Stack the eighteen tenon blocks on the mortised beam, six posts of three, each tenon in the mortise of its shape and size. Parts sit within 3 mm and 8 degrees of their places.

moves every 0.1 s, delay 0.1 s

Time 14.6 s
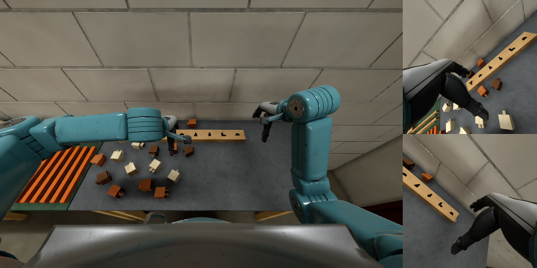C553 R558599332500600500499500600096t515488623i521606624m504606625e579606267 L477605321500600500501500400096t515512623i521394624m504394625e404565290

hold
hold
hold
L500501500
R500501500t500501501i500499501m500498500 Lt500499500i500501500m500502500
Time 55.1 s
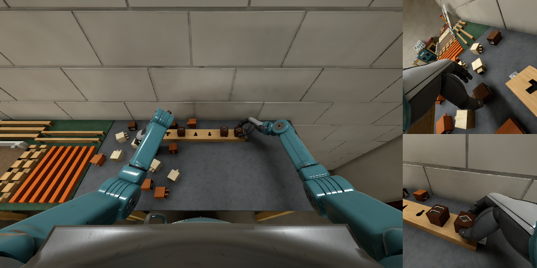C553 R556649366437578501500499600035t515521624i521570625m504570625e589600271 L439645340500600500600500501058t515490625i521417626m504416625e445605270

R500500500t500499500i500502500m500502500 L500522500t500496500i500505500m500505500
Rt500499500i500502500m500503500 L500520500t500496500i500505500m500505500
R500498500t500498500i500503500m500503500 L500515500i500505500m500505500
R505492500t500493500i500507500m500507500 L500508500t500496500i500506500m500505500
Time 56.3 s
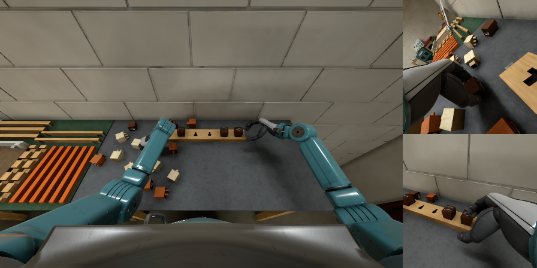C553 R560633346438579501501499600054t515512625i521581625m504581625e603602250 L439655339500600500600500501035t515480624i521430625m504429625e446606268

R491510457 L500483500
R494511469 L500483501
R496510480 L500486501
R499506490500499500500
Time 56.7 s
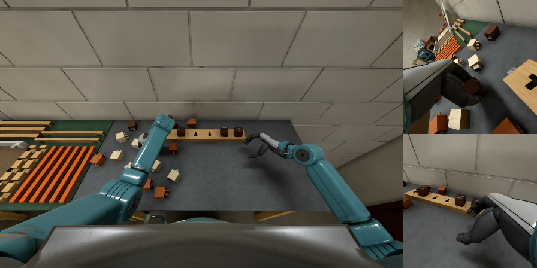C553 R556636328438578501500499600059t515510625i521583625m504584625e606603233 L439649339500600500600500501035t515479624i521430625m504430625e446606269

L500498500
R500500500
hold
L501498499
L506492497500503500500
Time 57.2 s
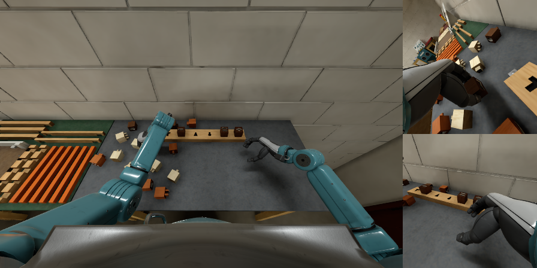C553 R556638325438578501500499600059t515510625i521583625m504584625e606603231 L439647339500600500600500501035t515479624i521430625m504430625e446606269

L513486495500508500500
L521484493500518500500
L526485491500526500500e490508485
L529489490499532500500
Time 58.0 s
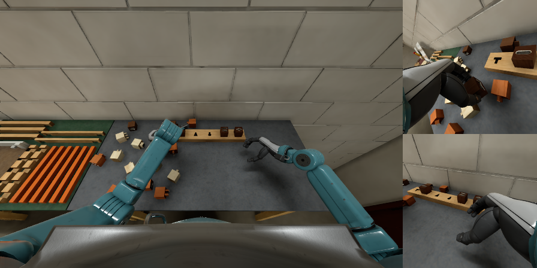C553 R556638325438578501499499600059t515510625i521583625m504584625e606603231 L457639333499600500581501441035t515479624i521430625m504430625e439611259

L527503491499535499500e478501491
L527506491500535499500e478500492
L528507490500536500500
L529510490500536500500
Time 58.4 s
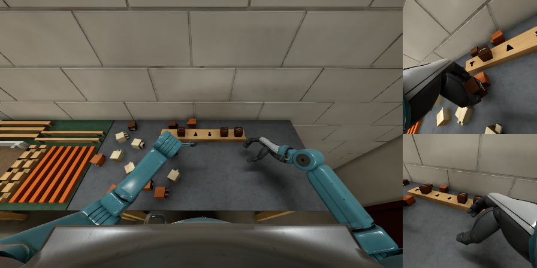C553 R556638325438578501499499600059t515510625i521583625m504584625e606603231 L470641329499600500534500406035t515479624i521430625m504430625e429611254

L530514490500535499500
L530521490500532499500
L528526491500526499500
L519526494500516499500
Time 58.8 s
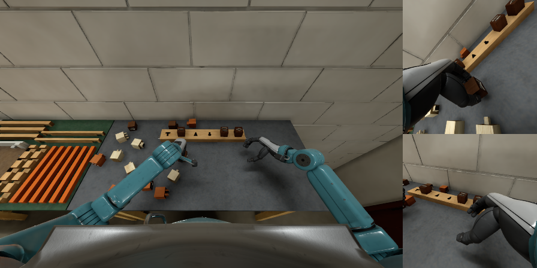C553 R556638325438578501499499600059t515510625i521583625m504584625e606603231 L482646325499600501491500400035t515479624i521430625m504430625e425610253

L509522497500507499500
L503515499
L501508501
L500503501
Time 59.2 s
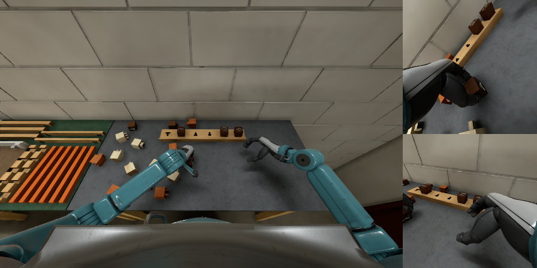C553 R556638325438578501499499600059t515510625i521583625m504584625e606603231 L487655323499600501475501403035t515479624i521430625m504430625e424611252

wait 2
Lt501486497i500509498m500505498
Lt499500500i500501500m500501500
L500499500t500501500i500499500m500499500
Lt500501500i500498500m500498500
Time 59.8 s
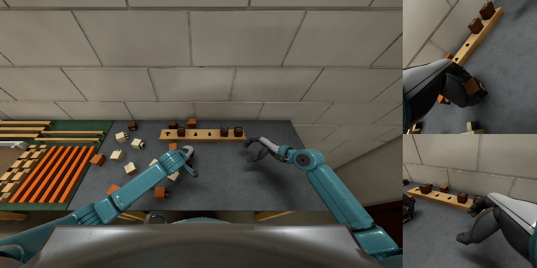C553 R556638325438578501499499600059t515510625i521583625m504584625e606603231 L487656323499600501476501403038t515482625i521430626m504429625e425611252

L500499500t500501500i500498500m500497500
L500497500t500502500i500497500m500497500
L500489500t500507500i500492500m500493500
L501480500500500502500t500505500e499497508
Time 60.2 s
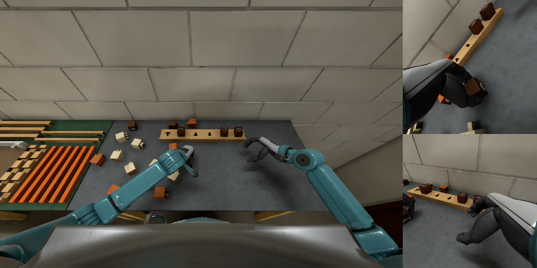C553 R556638325438578501499499600059t515510625i521583625m504584625e606603231 L487655323500600501476501403042t515483625i521427626m504426625e425611252

L507474498502500510500t500503500
L514473496504500519500
L520482494507500527500t500499500
L521493494508501532500t500501500i500498500m500498500
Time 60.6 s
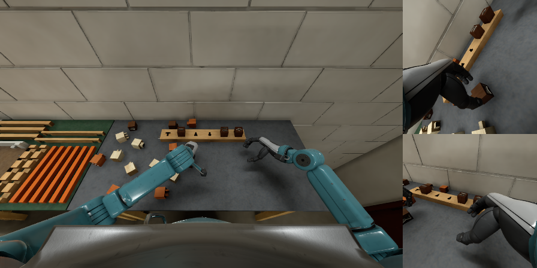C553 R556638325438578501500499600059t515510625i521583625m504584625e606603231 L491644322476597506476500403052t515487625i521420626m504420625e434610259

L518501495508501531500t500503500i500496500m500496500
L513505496507500527500
L507507498505500519500
L503508499503501511500
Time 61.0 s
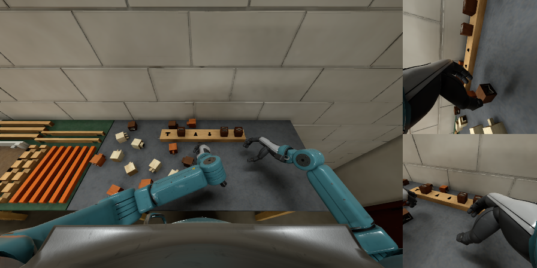C553 R556638325438578501500499600059t515510625i521583625m504584625e606603231 L495645320443581515475500403058t515489625i521417626m504417625e447609263

L500506500
L499503500500500501500
hold
hold
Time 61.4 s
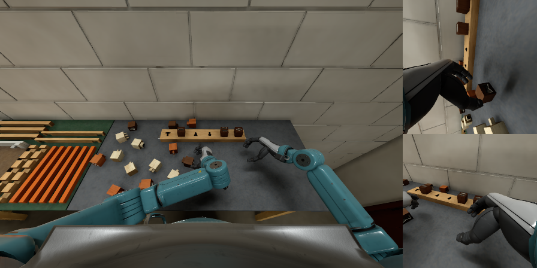C553 R556638325438578501499499600059t515510625i521583625m504584625e606603231 L495646321438577516475500403058t515490625i521416626m504417625e450608264

hold
L495507501t500495500i500505500m500505500
L490514502e491501500
L487518503t500495500m500505500e489501500
L488518503t500496500i500505500m500505500
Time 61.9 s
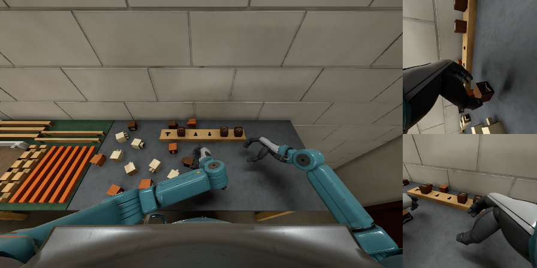C553 R556638325438578501499499600059t515510625i521583625m504584625e606603231 L492650321438577516475500403050t515486625i521421626m504421625e448608263

L490517502t500496500i500505500m500505500
L492513502t500496500i500505500m500505500
L495507502t500496500i500506500m500505500
Lt500496500i500506500m500505500
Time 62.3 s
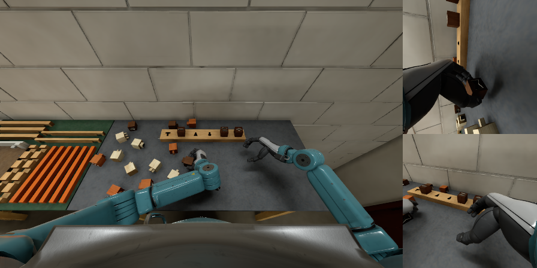C553 R556638325438578501499499600059t515510625i521583625m504584625e606603231 L489656322438577516475500403042t515482625i521425626m504426625e446609263

Lt500495500i500506500m500505500
Lt501495499i500503499m500501499
L500496499t501485497i500509498m501504499
L500492500t502475493i499514495m501507497
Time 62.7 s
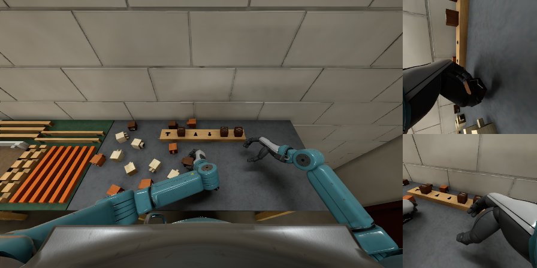C553 R556638325438578501499499600059t515510625i521583625m504584625e606603231 L488656322438577516475500403036t515480625i521429626m504429625e445609262

L500487500t502473492i499517495m501508497
L500483500t502473492i499518495m500510497
L500483500
L500486500t502474493
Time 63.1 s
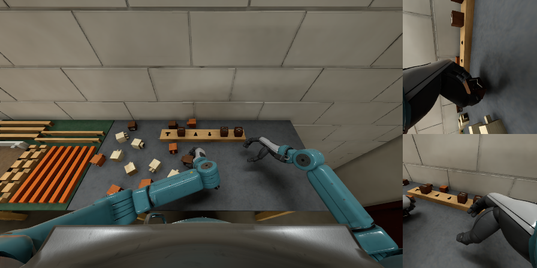C553 R556638325438578501499499600059t515510625i521583625m504584625e606603231 L488651322438577516475500403034t515478624i521429625m504429625e444609263

L500492500
hold
hold
hold
L501495500499501495500
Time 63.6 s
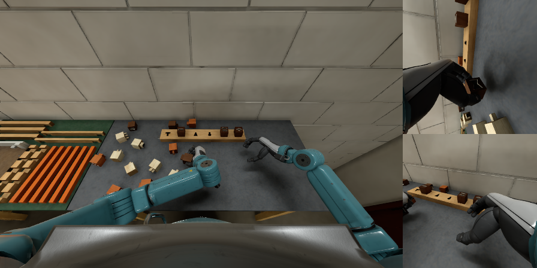C553 R556638325438578501499499600059t515510625i521583625m504584625e606603231 L488648322438577516475500403034t515479624i521430625m504429625e444609264

L501490501497502489500
L500488501494503482500
L500490502492505476500e471500496
L500493502491505471500e466499493
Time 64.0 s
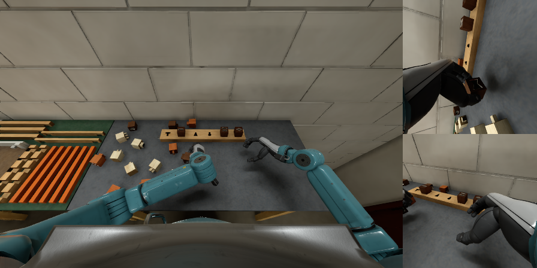C553 R556638325438578501499499600059t515510625i521583625m504584625e606603231 L489645322451586514472500404034t515479624i521430625m504429625e439609263

L500495502489505468500
L499497502488506467500
L499499502488506467500
L499502503487506468500
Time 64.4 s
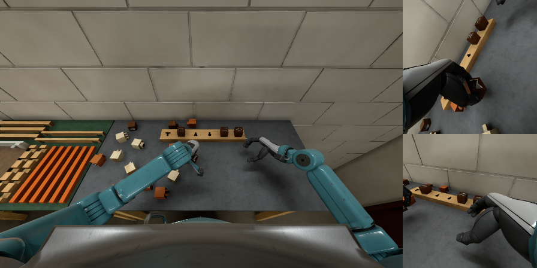C553 R556638325438578501499499600059t515510625i521583625m504584625e606603231 L491643323494600502464500407034t515479624i521430625m504429625e425608259

L500504503486506468500
L500506503485506468500
L500509504485505468500
L500513505485504471500
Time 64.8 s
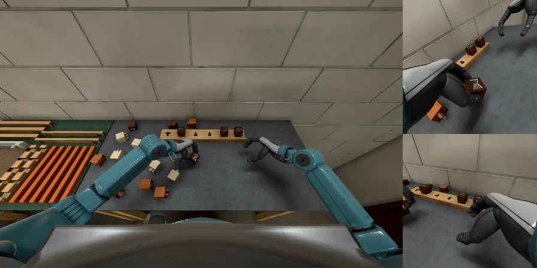C553 R556638325438578501500499600059t515510625i521583625m504584625e606603231 L493644323543588478454500411034t515479624i521430625m504429625e413605257

L500516504487504475500
L502518503492503483500
L502519501496501492500
L501514500
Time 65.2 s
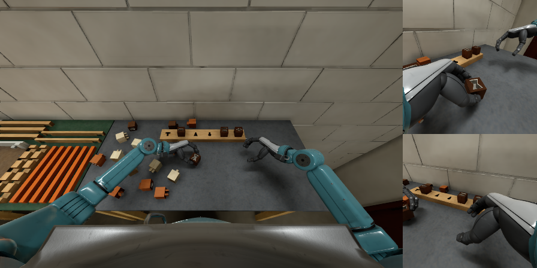C553 R556638325438578501500499600059t515510625i521583625m504584625e606603231 L494650324566566464450502413034t515479624i521430625m504429625e418606259

L500508499t501480495i500514497m500507498
L500503499500500500500t500493499i500505499m500503499
Lt500501500i500499500m500499500
Lt500501500i500499500m500499500
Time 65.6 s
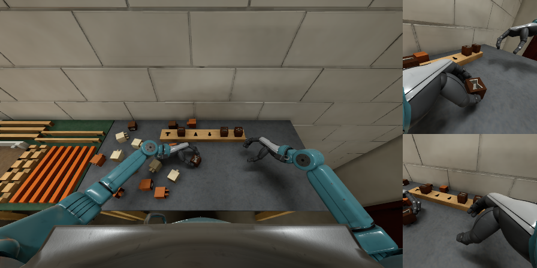C553 R556638325438578501499499600059t515510625i521583625m504584625e606603231 L494653324566565463450502413035t515479624i521429625m504429625e419606259

Lt500501500i500498500m500498500
L500500500t500502500i500498500m500498500
L501499500500500502500t500505500i500494500m500494500
L502498499504500509500t500508500i500491500m500492500
L503498498510500517500t500506500i500493500
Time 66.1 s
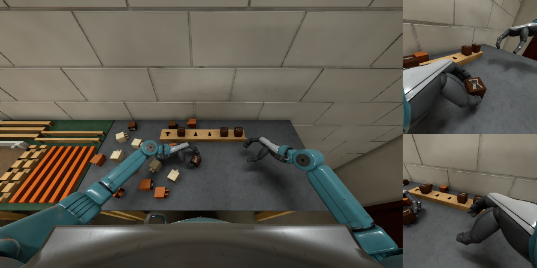C553 R556638325438578501499499600059t515510625i521583625m504584625e606603231 L494653324566566463450501413042t515482625i521426626m504425625e418606259

L504498497514500524500
L506497496517500529500e501501499
L506497497519500532500e513506498
L506497498519499533500
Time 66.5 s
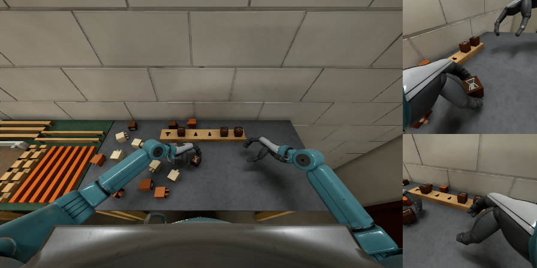C553 R556638325438578501499499600059t515510625i521583625m504584625e606603231 L495653323540589477450500414055t515488625i521419626m504419625e416605259

L506498498519499533500
L506500497519500533500
L506501497519500533500
L506501497517500532500
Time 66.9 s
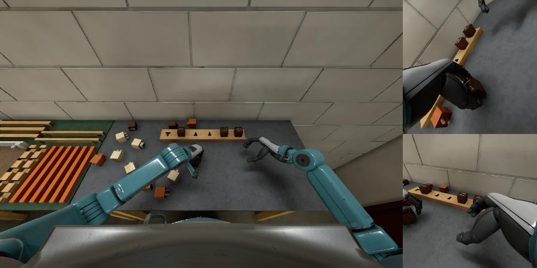C553 R556638325438578501499499600059t515510625i521583625m504584625e606603231 L496653323494600504450500413055t515488625i521419626m504419625e426609259

L504501497514500525500
L503501498510500518500
L501501499505500510500
hold
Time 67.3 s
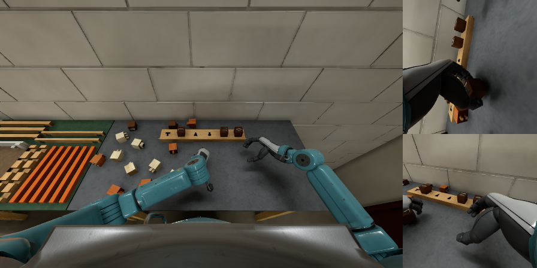C553 R556638325438578501499499600059t515510625i521583625m504584625e606603231 L496653322459588523451500413055t515488625i521419626m504419625e437610259

hold
hold
hold
L500500500500501500500t500494500i500505500m500505500
L500499500
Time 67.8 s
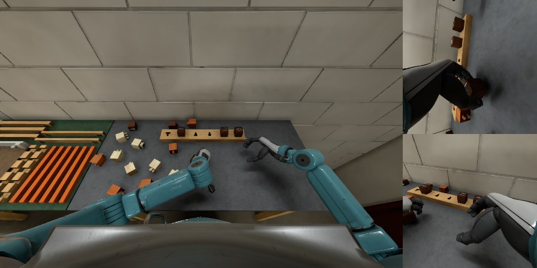C553 R556638325438578501499499600059t515510625i521583625m504584625e606603231 L496653322457587525450500413055t515488625i521419626m504419625e438610260

Li500505500m500505500
L499501500t500495500i500505500m500505500
Lt500496500i500506500m500505500
L500501500t500496500i500506500m500505500
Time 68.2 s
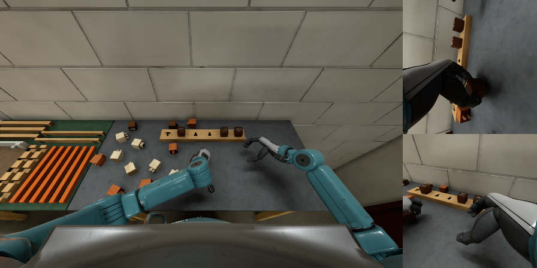C553 R556638325438578501499499600059t515510625i521583625m504584625e606603231 L496653322457587525450500413041t515482625i521425626m504425625e438610260

Lt500496500i500506500m500505500
L500499500t500499500i500502500m500501500
L500496500t501489498i500507498m500503499
L500492500t502479495i500512497m500505498
L500487500t503472492i499516495m500508497
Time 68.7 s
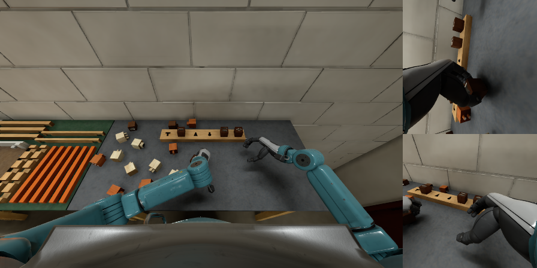C553 R556638325438578501499499600059t515510625i521583625m504584625e606603231 L496652322457587525450500413037t515481625i521429626m504429626e438610260

L500483500e498497506
L500483501t502473492i499518495m501510497
L500486500
L500492500
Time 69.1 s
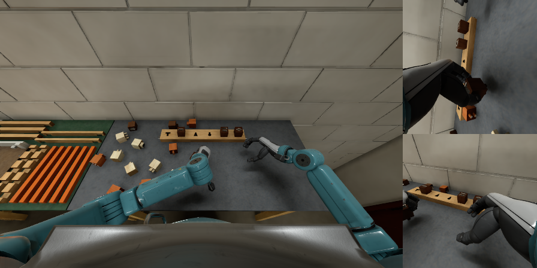C553 R556638325438578501499499600059t515510625i521583625m504584625e606603231 L496645322457587525450500414034t515478624i521429625m504429625e437609262

hold
hold
hold
L492495498500503500500
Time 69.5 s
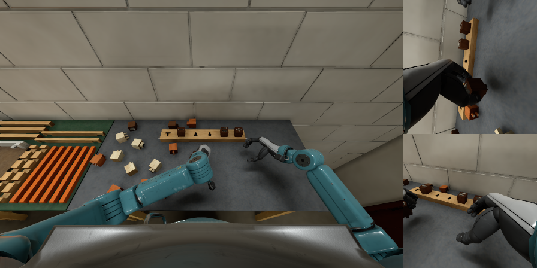C553 R556638325438578501499499600059t515510625i521583625m504584625e606603231 L496644322457587525450500414034t515478624i521429625m504429625e438609262

L483489497500508500500
L472487502500517500500
L464488509500525500500
L458491519499531501500
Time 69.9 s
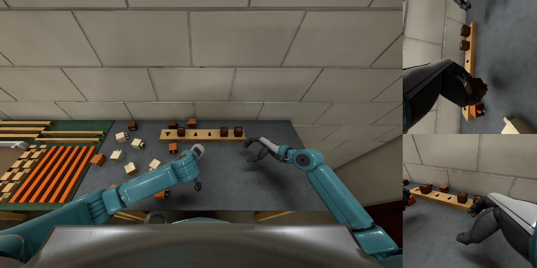C553 R556638325438578501499499600059t515510625i521583625m504584625e606603231 L486639324463587534431500427034t515478624i521429625m504429625e420605262

L457494528499533501500
L458498537499533500500
L460500542499532499500
L465501543499526499500
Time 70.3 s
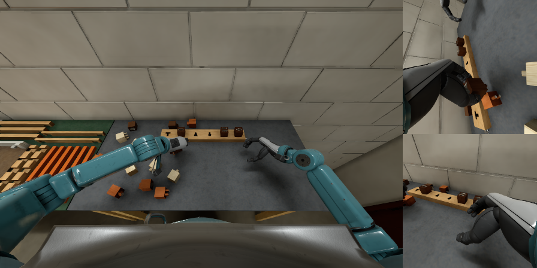C553 R556638325438578501500499600059t515510625i521583625m504584625e606603231 L470638338482587546405498468034t515478624i521429625m504429625e397587268

L471501541500520499500
L475503539500517499500
L476505541500514500500
L479507542500512500500
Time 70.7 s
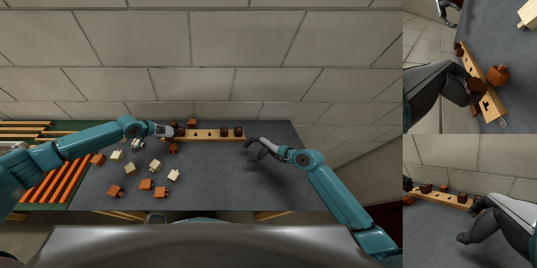C553 R556638325438578501500499600059t515510625i521583625m504584625e606603231 L458640355495587549400499493034t515478624i521429625m504429625e395575278

L486509531500508500500
L493509518500504500500
L496508508
L498505503
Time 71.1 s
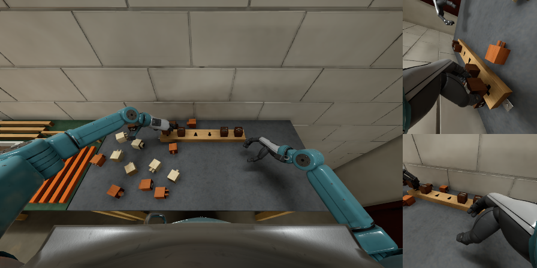C553 R556638325438578501500499600059t515510625i521583625m504584625e606603231 L454643364499587549400499501034t515478624i521429625m504429625e401577282

L500503500
hold
hold
hold
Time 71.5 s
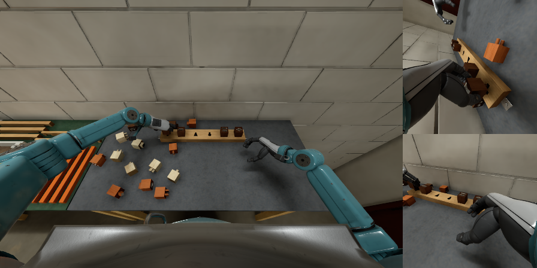C553 R556638325438578501499499600059t515510625i521583625m504584625e606603231 L454644364499587549400499500034t515478624i521429625m504429625e403577283

hold
L500502500501500499500
L500504499
L500505499501499499500
L501505500
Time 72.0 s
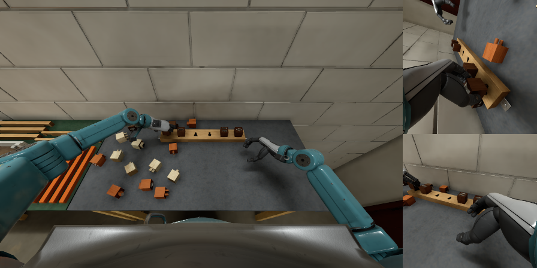C553 R556638325438578501499499600059t515510625i521583625m504584625e606603231 L454645364500587550400499500034t515478624i521429625m504429625e403578282

L501506500500500500500
L500507500
L500508500
L500507500
